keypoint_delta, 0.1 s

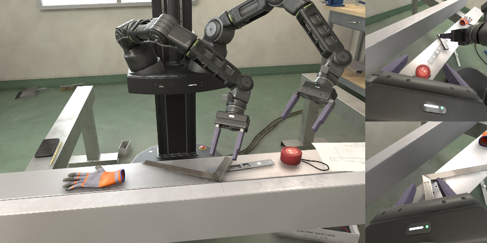R 122 559 895, -31 70 -65, -91 -1 42, 66. L 387 477 962, -59 68 -44, -60 0 80, 110. Camera 1253, -1 44 90, 100 3 0

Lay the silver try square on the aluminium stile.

R505503500496498498497499501 L500500500
